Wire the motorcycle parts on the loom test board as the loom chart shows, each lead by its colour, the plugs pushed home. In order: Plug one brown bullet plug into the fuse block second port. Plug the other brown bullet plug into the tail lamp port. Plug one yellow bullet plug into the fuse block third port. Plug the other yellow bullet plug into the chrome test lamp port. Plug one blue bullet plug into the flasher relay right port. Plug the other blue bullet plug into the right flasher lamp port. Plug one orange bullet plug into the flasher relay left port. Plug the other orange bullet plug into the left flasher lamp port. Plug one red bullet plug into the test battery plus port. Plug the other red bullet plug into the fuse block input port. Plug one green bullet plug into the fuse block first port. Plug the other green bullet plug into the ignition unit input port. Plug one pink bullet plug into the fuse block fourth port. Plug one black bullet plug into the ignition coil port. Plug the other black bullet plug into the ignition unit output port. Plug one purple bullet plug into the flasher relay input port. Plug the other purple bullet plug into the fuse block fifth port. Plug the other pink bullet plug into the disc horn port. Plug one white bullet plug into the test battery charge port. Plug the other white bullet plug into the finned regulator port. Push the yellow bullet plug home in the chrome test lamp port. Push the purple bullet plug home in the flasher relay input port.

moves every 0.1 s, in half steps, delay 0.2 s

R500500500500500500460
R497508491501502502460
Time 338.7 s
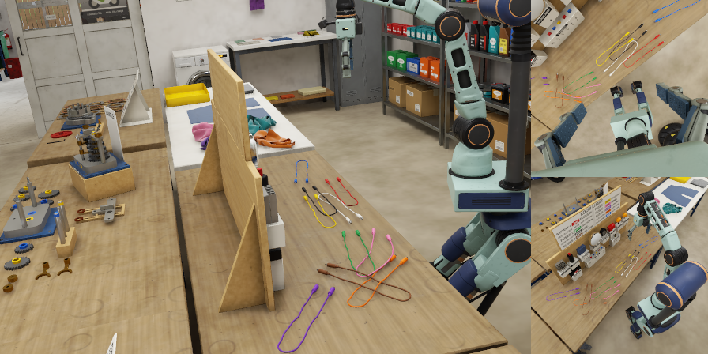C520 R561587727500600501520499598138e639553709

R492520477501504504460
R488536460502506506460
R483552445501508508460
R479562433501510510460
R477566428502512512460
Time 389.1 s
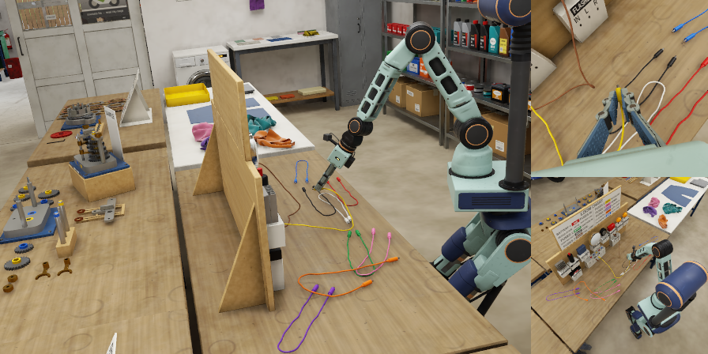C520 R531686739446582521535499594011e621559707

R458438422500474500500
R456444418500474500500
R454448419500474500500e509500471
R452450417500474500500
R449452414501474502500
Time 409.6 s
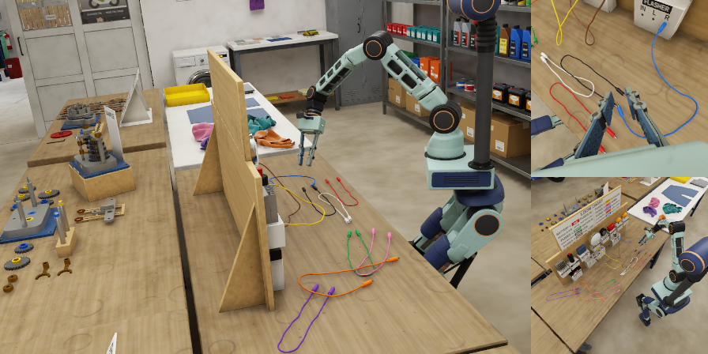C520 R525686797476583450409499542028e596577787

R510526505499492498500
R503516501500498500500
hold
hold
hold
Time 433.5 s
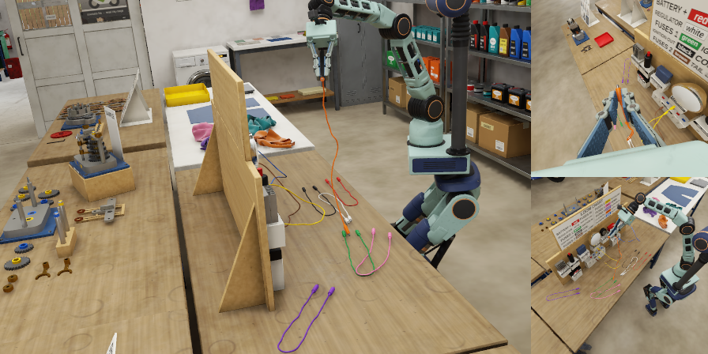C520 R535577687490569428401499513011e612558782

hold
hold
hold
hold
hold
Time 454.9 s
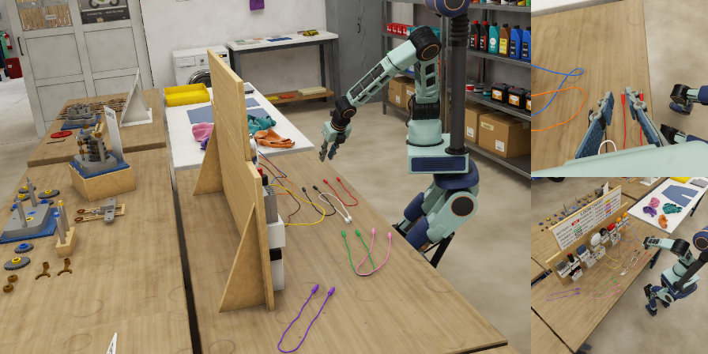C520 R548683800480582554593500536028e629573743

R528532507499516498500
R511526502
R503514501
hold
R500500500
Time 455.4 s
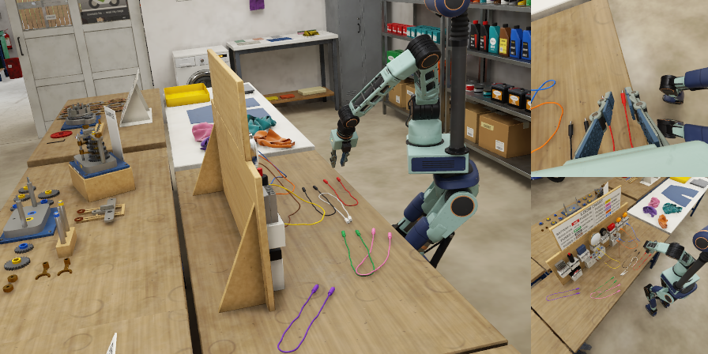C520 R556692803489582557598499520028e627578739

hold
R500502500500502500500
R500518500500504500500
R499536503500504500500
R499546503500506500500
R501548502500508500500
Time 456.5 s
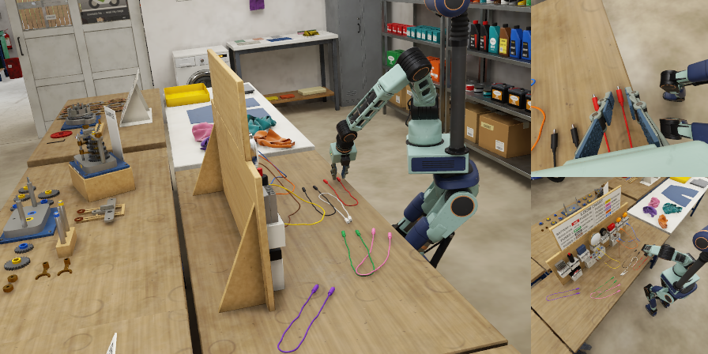C520 R556706803492581557599499514028e617587734

hold
R500502500500500500490
R500502500500500500490
R500502500500500500490
R500502500500500500480
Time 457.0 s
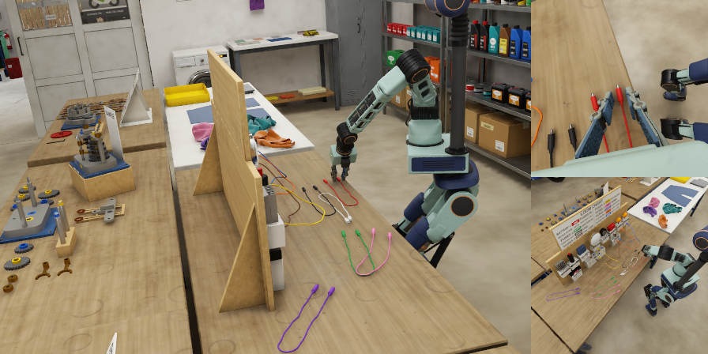C520 R556707803492582557599499514025e617587734

hold
hold
hold
hold
hold
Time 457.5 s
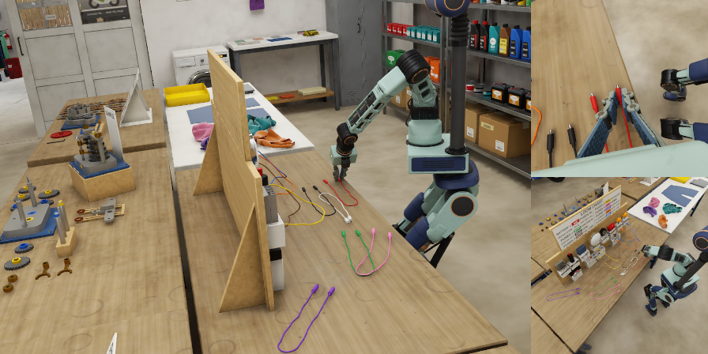C520 R556707803492581557599499515011e617588733

hold
Re493490511
Re486476526
Re481468536
Re479468541
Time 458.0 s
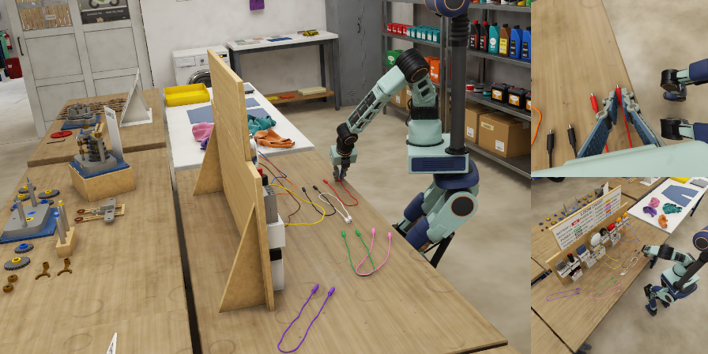C520 R556707803492581558599499515010e615585736

Re477468544
Re477470544
Re477474544
Re477476544
Re476476547
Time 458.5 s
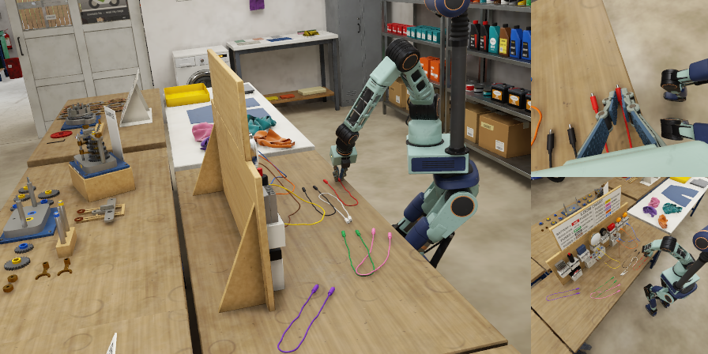C520 R556707803492581558599499515010e609578747

R501500502e477478548
Re477480548
Re476482551
Re476486551
R500494500e483484548
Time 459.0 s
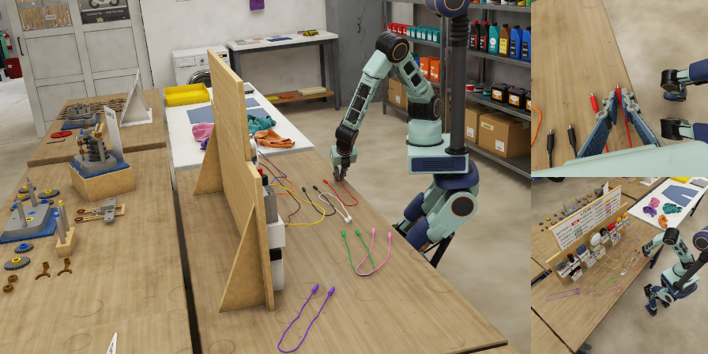C520 R556707803492581557599499515010e603572760

R500476500e504478541
R500456500497496499500e527466539
R501430502493486498500
R497412503489478498500
R492408503482476496500
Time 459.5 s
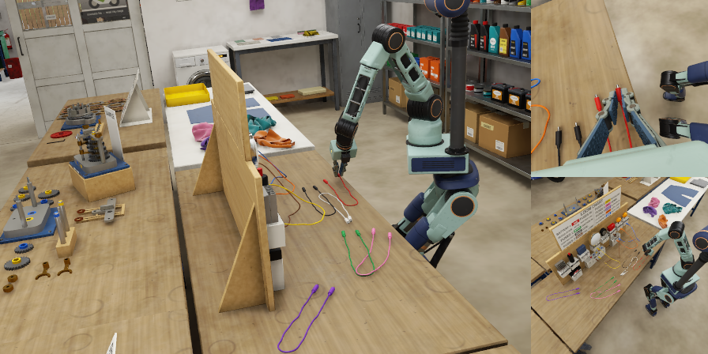C520 R556697803489583555598499520010e607563773

R488412502478474491500
R482414504475474490500
R480416505475474490500
R478414504477474489500
R473410501481472488500
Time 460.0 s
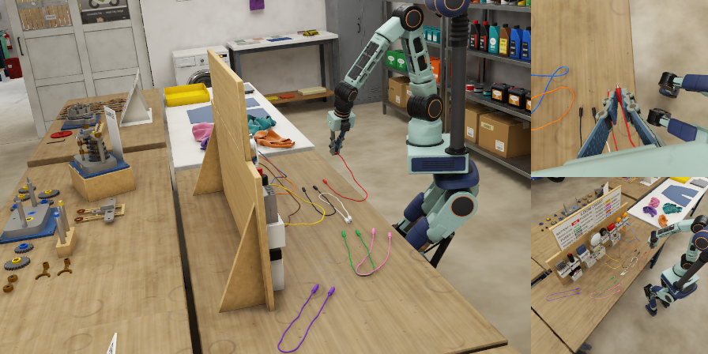C520 R553673804485593532590500543010e630552796

R470406500486470490500
R468402501491468493500
R470400500494466494500
R468398499496466495500
R466398495499466498500
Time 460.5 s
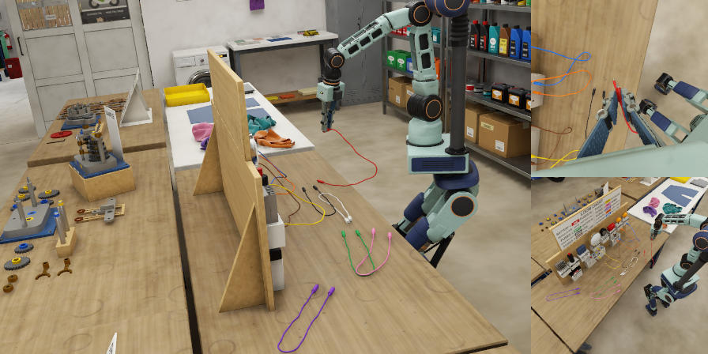C520 R545646804486598516574500567010e638551801

R467400490502466499500
R468398486503466503500
R468402482505468507500
R468402475508466510500
R469402471509466514500
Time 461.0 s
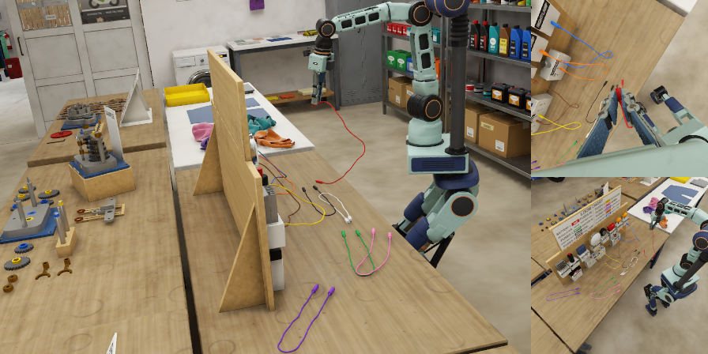C520 R536617801480597511549500587010e638551801

R470406464507466514500
R470406457505466515500
R470412451503466514500
R471416447502468512500
R474426450503472508500
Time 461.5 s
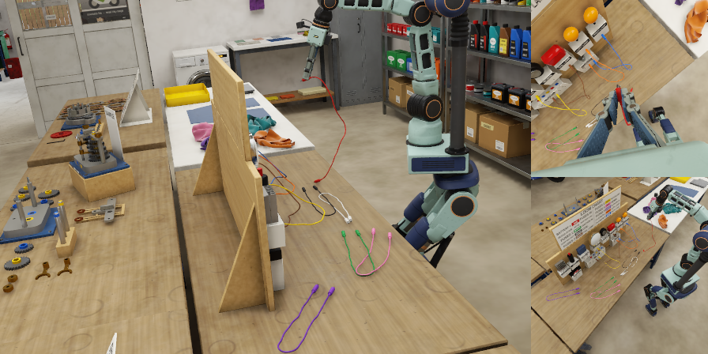C520 R529591791465593507519500598010e636551800

R478440457501476504500
R482460468498484501500
R489474481500490500500
R495488491
hold
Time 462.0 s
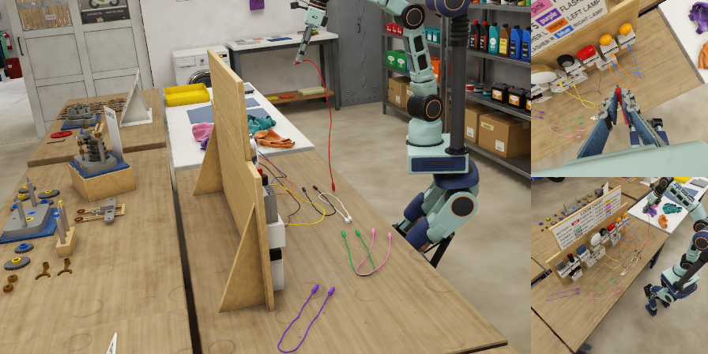C520 R524576781461592501499499600011e628552796

R500502500
hold
hold
hold
hold
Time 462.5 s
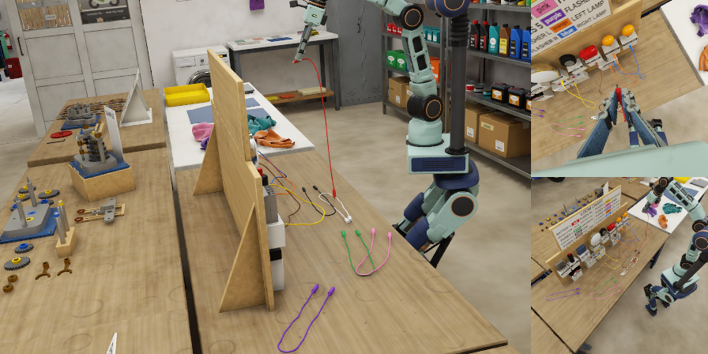C520 R523576780461592501499499600011e627552795

hold
hold
B500501500
B499503500
B498505500
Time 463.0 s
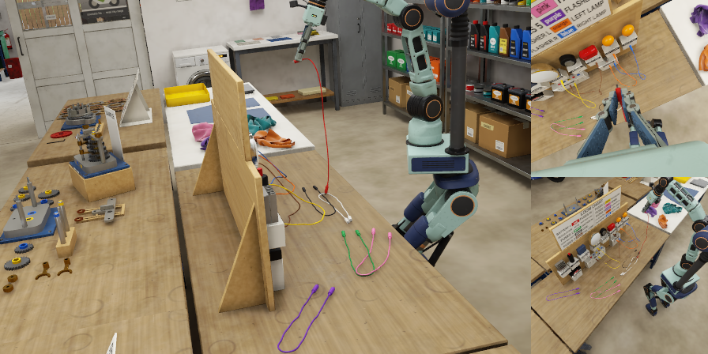C520 R523576780461592501499499600011e627552795

B496508500
B495510500
B494513500
B494516500
B493518500
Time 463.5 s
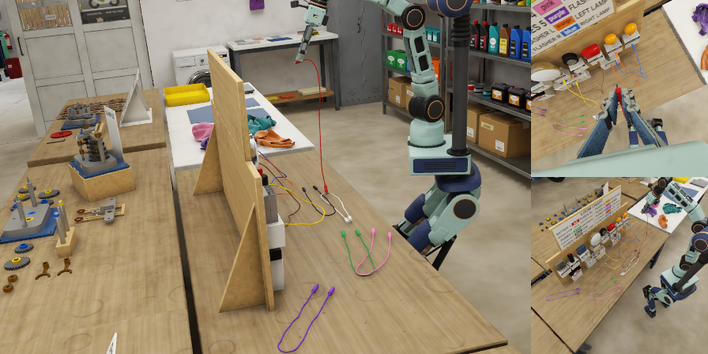C520 R525576775461592501499499600011e628552790

B492520500
B490523500
B489525500
B489527500
B488529500
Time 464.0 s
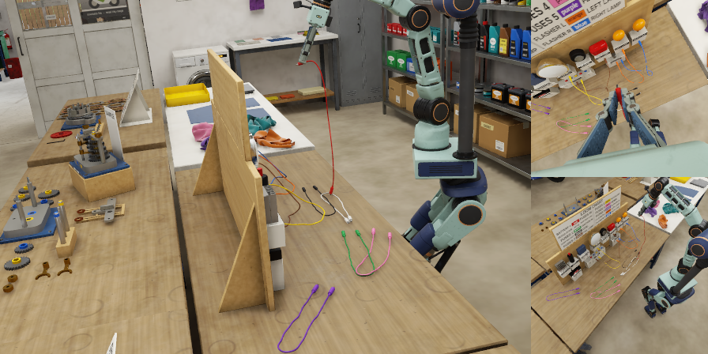C520 R527576763461592500499499600011e631552778

B487531500
B487532500
B486533500
B485535500
B485537500
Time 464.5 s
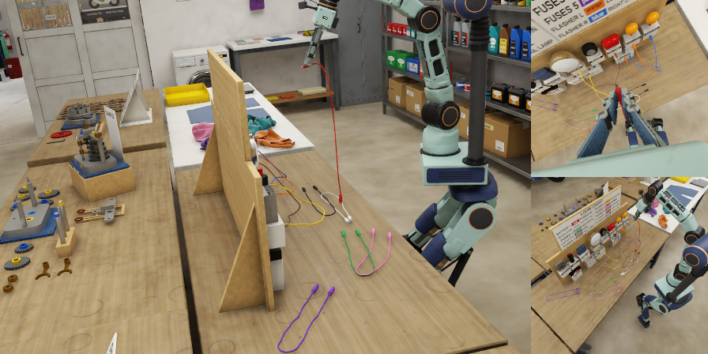C520 R530576744461592501499499600011e634552760

B485537500
B484538500
B484538500
B484539500
B484539500
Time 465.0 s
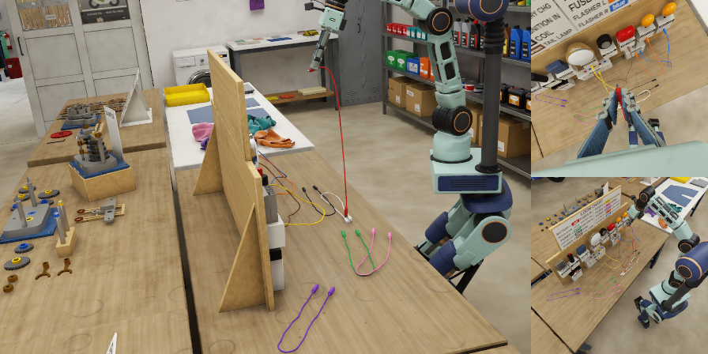C520 R535576722461592500499499600011e638552737

B483539500
B483540500
B484540500
B484538500
B484537500
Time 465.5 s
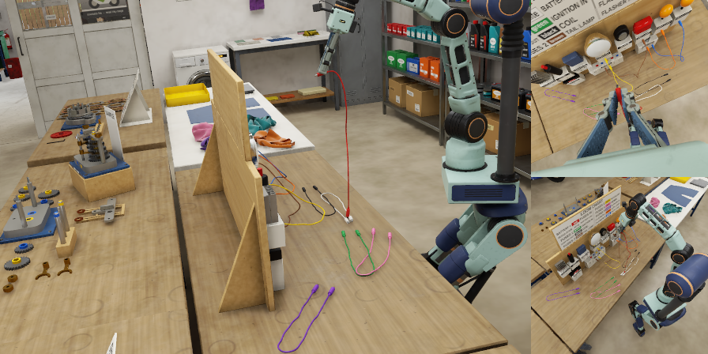C520 R539576699461592501499499600011e643552714

B484537500
B485536500
B486535500
B486533500
B487532500
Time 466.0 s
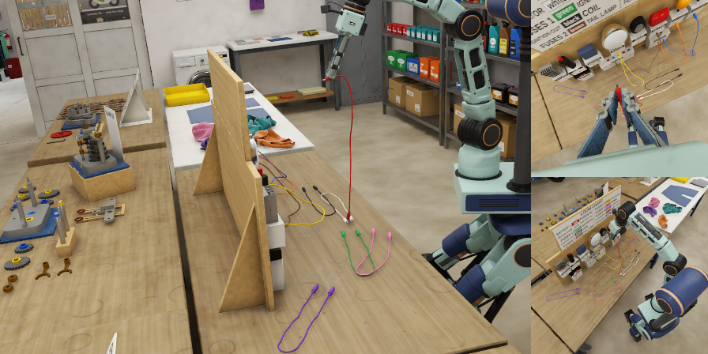C520 R543576678461592501499499600011e647552693

B487531500
B488529500
B489526500
B490524500
B491522500
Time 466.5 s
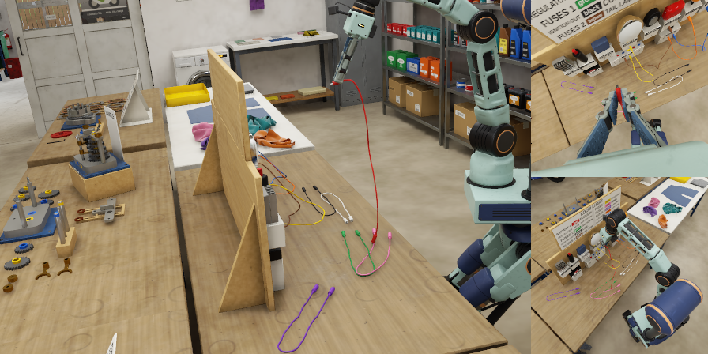C520 R547576660461592501499499600011e650552675

B492520500
B493517500
B493515500
B494513500
B496510500
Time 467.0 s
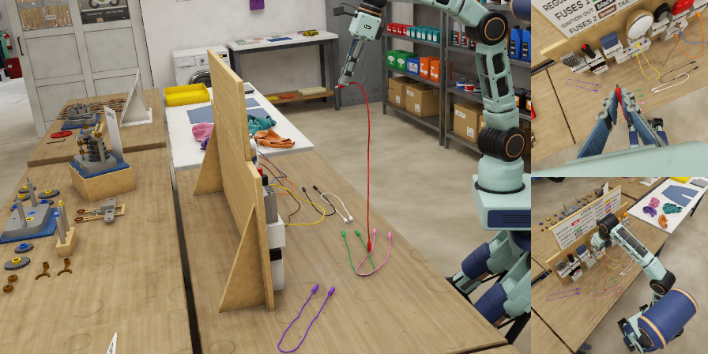C520 R549576649461592501499499600011e653552664

B497508500
B498505500
hold
hold
hold
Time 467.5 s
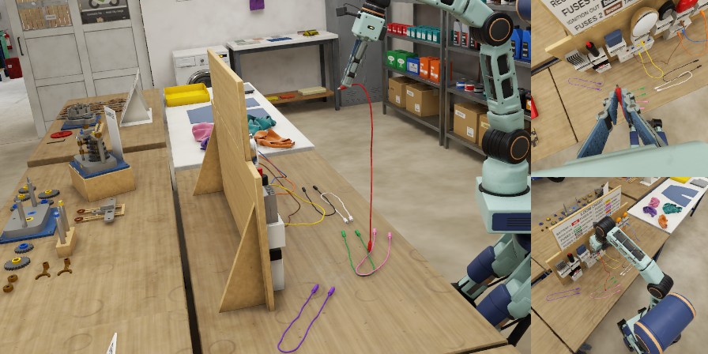C520 R550576645461592501499499600011e653552660

hold
hold
hold
hold
hold
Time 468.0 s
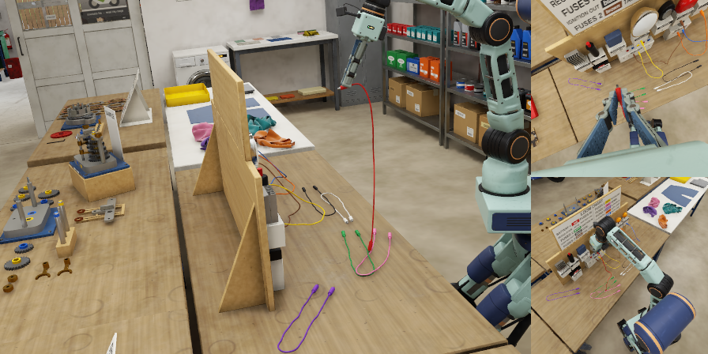C520 R549576645461592501499499600011e653552660

hold
hold
hold
hold
hold
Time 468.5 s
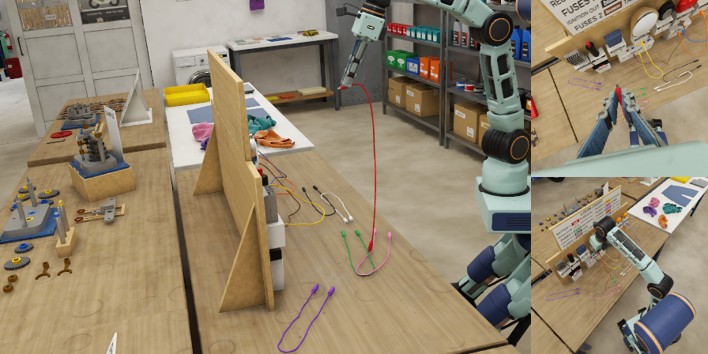C520 R550576645461592501499499600010e653552660

hold
hold
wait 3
Re497500510
hold
R502500493
